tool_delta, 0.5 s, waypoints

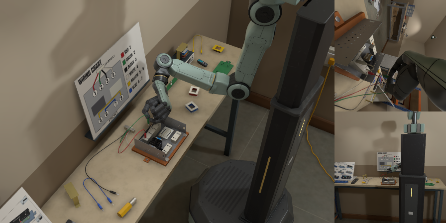R -77 1331 1201, -66 44 -61, 67 -3 -74, 0, tips 23 43 129, 25 64 131, 8 54 76, -13 52 67. Base. Camera 1472, 0 73 69, 100 0 0

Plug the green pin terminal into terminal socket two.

R509500501500498498500t501503499i501497499m500499503r500499503 B500500500
